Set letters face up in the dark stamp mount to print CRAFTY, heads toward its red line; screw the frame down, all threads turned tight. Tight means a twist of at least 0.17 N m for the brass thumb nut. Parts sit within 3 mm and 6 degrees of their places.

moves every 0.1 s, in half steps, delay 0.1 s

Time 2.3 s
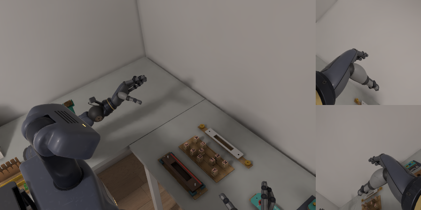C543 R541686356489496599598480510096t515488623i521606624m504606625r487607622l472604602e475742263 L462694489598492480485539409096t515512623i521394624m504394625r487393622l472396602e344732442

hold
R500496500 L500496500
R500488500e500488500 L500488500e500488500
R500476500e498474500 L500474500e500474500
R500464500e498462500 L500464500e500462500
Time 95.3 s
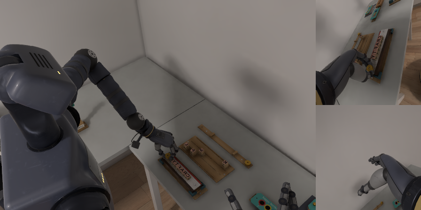C543 R539644332509496600598480491096t515488623i521606624m504606625r487607622l472604602e457700253 L484754445505600499404505528017t515469624i523437625m506436625r490458556l478459551e414651490

L507498503500608500500r499498499e585468488
L509498502500608500500e568496486
L506498501500610502500e556528482
L506498501500610502500e551546479
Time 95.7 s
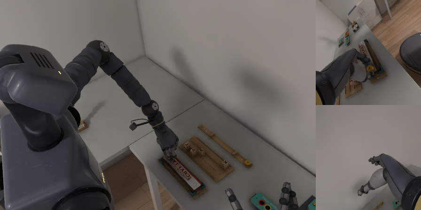C543 R540644332509496600598480491096t515488623i521606624m504606625r487607622l472604602e457700253 L484754446504600496445506583017t516470624i523438625m506437625r490457556l478458551e429645488

L508500500500608502500e561544471
L508502498500606502500
L507500496500608500500
L507498496500608500500e576518455
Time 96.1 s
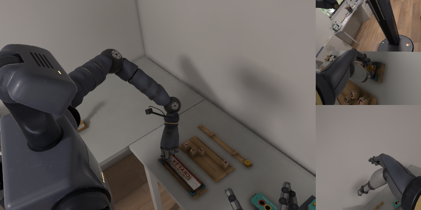C543 R539643332509497600598480491096t515488623i521606624m504606625r487607622l472604602e457700253 L484754446499600495522505597017t516469624i523438625m506436625r490457556l478458551e442652482

L505498495502608500500
L505500495502608500500
L505500493500604500500e553506458
L503498493500586502500
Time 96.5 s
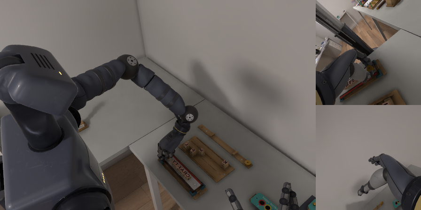C543 R540644332509496600598480491096t515488623i521606624m504606625r487607622l472604602e457700253 L484754446496600498590505542017t516469624i523438625m506436625r490457556l478458551e457654473

L503500493500564500500
L503500495500534500500
hold
Lt498492498i500504499
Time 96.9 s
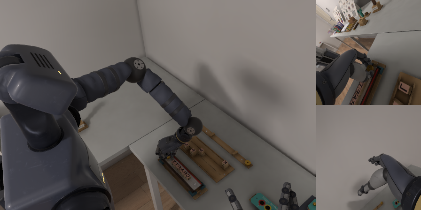C543 R540644332509496600598480491096t515488623i521606624m504606625r487607622l472604602e457700253 L484754445495600500600505497017t516469624i523437625m506436625r490457556l478458551e462654468

hold
Lt499494499i500503500m500503499
L502498498500492500500t500499500i499501500m500501500
L500498498500478500500t500501500i499499500m500499500
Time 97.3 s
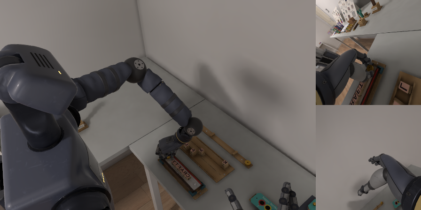C543 R540644332509496600598480491096t515488623i521606624m504606625r487607622l472604602e457700253 L485754445494600500600506496018t516469624i524437626m507436625r490457556l478458551e463654468

L500500500500452498500t500503500i499498500m500498500
L500500500500426498500t500504499i500497499m500497499
L500500502500404500500t500504500i500497500m500496500
L500498502500392500500i500498499m500497500
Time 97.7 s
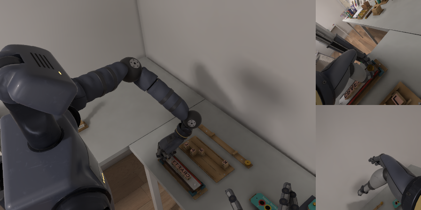C543 R540644331509496600598480491096t515488623i521606624m504606625r487607622l472604602e457700253 L485753445496600498593505537024t516472624i523433625m507433625r490457556l478458551e458656472

L499490504500388500500i500498500r500501501l500501501
L496484503500388500500t500502500l500500503
L496490503500388498500r500502506l501502505e404484547
L498496500500386498500i500499500r500502505l501501503
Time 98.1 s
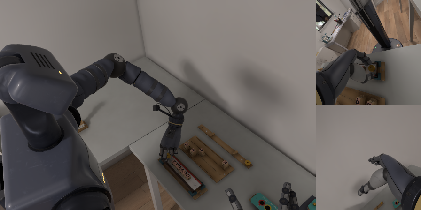C543 R540644332509496600598480491096t515488623i521606624m504606625r487607622l472604602e457700253 L485751446498600496535505593029t515475624i523431625m507431625r490458557l478459553e442656482

L498498500498386498500r500501507l501502504
L496498501498390498500r500501505
L496500501500402498500r500501503l501501503
L498500498500412498500r500500502
